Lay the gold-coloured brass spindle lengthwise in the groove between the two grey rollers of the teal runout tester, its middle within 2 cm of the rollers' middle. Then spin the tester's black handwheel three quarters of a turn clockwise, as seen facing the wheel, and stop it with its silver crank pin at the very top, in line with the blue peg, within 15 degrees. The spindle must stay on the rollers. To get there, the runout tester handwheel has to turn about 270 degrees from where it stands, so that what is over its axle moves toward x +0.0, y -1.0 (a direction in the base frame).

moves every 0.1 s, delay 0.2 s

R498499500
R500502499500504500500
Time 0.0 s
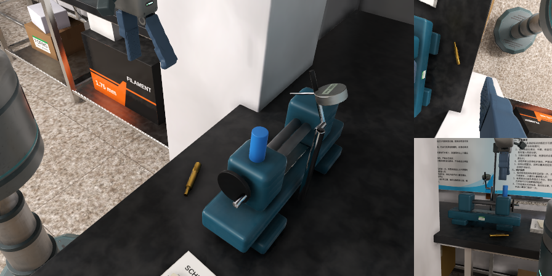C542 R463598423501600500422501563090e395468421

R502507496500511500494
R505513494500518500500
R507518493500523500496
R509520492499525500500
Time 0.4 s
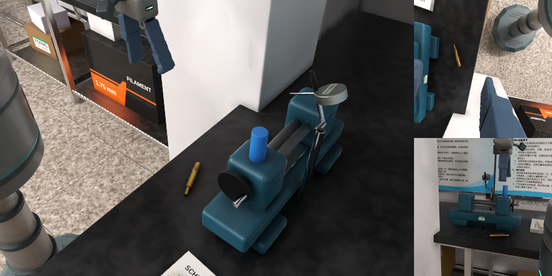C542 R464600422500600499429501571084e397468420

R509520491499526500497
R509520491500527500500
R508520491500527500496
R509520492499526499500
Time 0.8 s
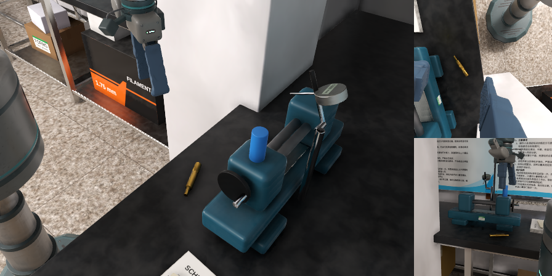C542 R468609419499600499460501592077e406473419

R508520492499526499496
R508521492499526499500
R509520491500526499497
R509520491500526499500
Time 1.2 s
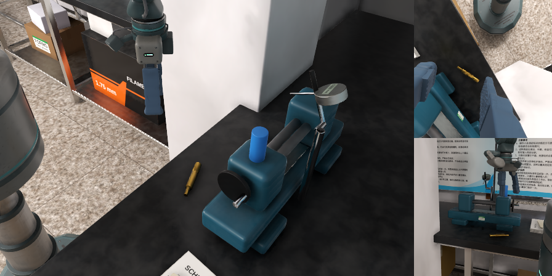C542 R473619415499600499498501600069e414479418

R509520492499526498496
R509521492499526498500
R509521492500527498496
R509520491500527498500
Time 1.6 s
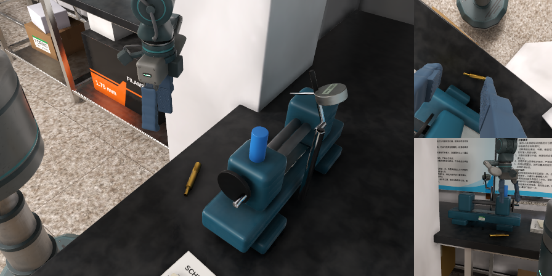C542 R477628412500600499536501593062e422485416

R508520492500526498496
R508521492500526498500
R509521492500526498497
R508521492500526498500
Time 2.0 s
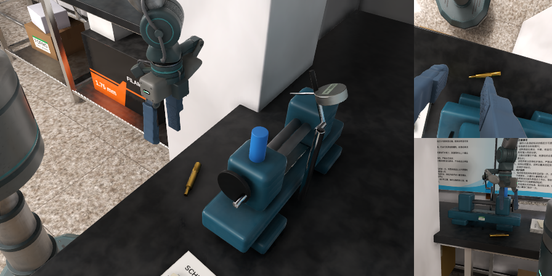C542 R482637409502600499569500573054e429492413

R508521493500526498496
R508521493500526498500
R509521493501526497496
R508522493501527497500
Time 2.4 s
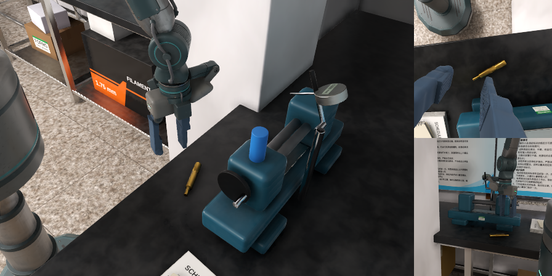C542 R486647405503600498591498542047e436500411

R508522493501527497497
R507522493501526497500
R507521494501525497500
R506519495501522498500
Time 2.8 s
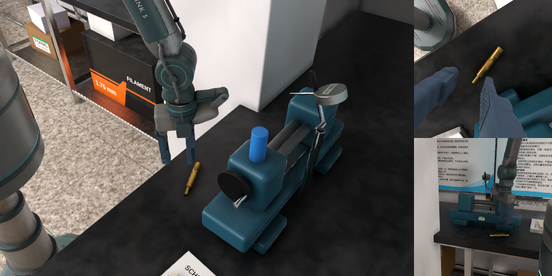C542 R490657402506600498600494503040e441508409

R505515496501518498500
R502509498500511498500
R500502499500504499497
hold
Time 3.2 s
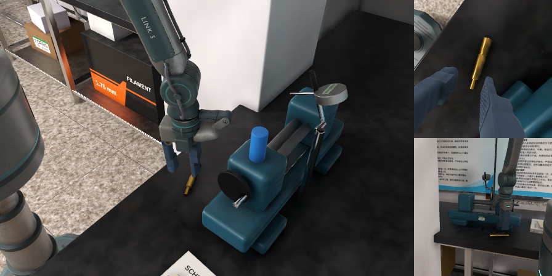C542 R493665400508600498596492474040e445516407

hold
hold
hold
hold
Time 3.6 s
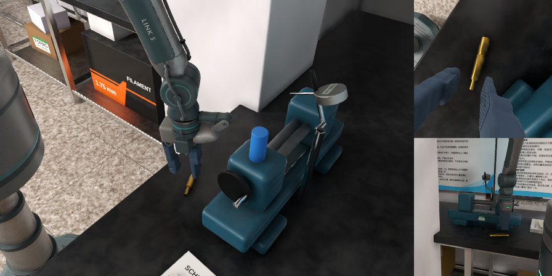C542 R493665400508600498596491472037e446516407

hold
R498498500
R497497500
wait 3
R500508500
R500518501500500500495
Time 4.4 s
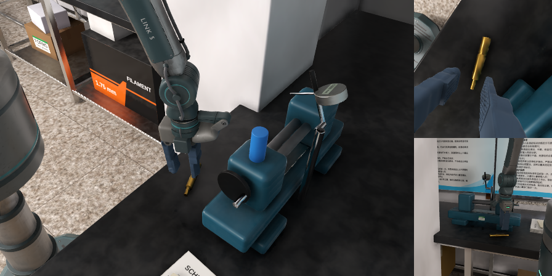C542 R493665400508600498596491473037e445516407

R500526501
R500526501500501499492
R499521500
R498514500
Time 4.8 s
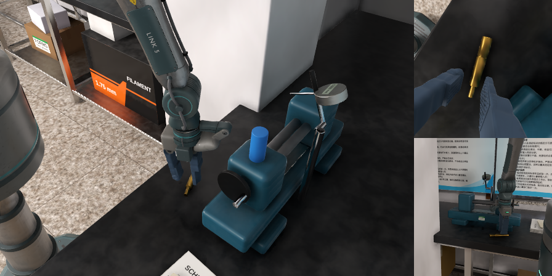C542 R494673401508600498596492472029e448522407

R498507500
hold
hold
R499499500
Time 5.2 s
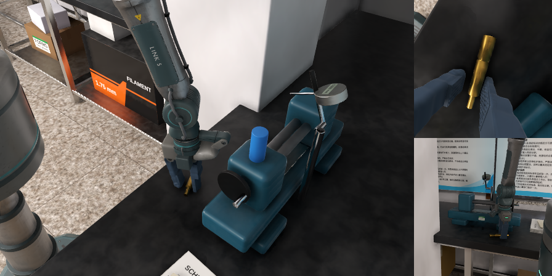C542 R493679401509600498595491472029e450528407

R499498500
R499498500500500500471
hold
hold
hold
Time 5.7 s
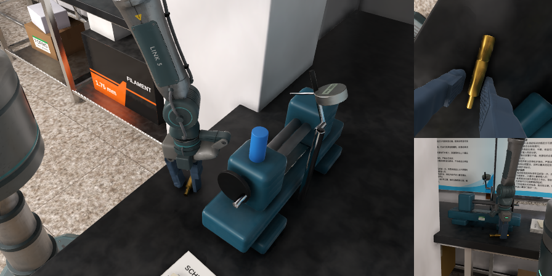C542 R494679401509600497595491472023e450528407

R499496500
R499488501
R501477502500501500500
R506465504499503499500
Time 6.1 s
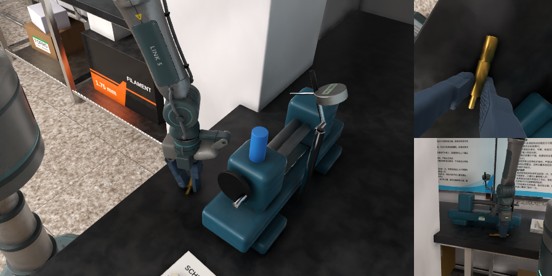C542 R494678401509600497595491472016e450528407

R512456506499504498500
R519452509499505498500
R524453510499505497500
R528456512498504496500
